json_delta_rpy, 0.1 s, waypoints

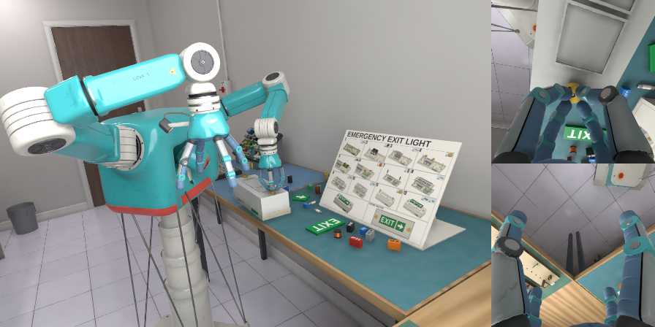R 383 -395 311, 0 1 -100, 64 77 1, 126, tips 0 -73 123, 72 0 123, 0 72 123, -72 0 123. L 357 103 108, 0 0 -100, -21 98 0, 11, tips 0 13 123, 11 0 122, 0 -12 122, -15 0 124. Base. Camera 662 -962 486, -34 91 -25, 94 32 -11

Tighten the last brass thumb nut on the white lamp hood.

{"right": {"position": {"x": -0.1, "y": 0.2, "z": -0.2}, "rotation": {"roll": 0.0, "pitch": 0.0, "yaw": 0.5}}, "left": {"position": {"x": -0.6, "y": 1.9, "z": 0.0}, "rotation": {"roll": 0.3, "pitch": 0.3, "yaw": 0.1}, "grip": 0.35, "thumb": {"thumb_x": 0.0, "thumb_y": 12.9, "thumb_z": -0.5}, "index": {"index_x": 17.4, "index_y": 0.0, "index_z": 1.0}, "middle": {"middle_x": 0.0, "middle_y": -21.3, "middle_z": 2.1}, "ring": {"ring_x": -8.4, "ring_y": 0.0, "ring_z": -1.3}}}
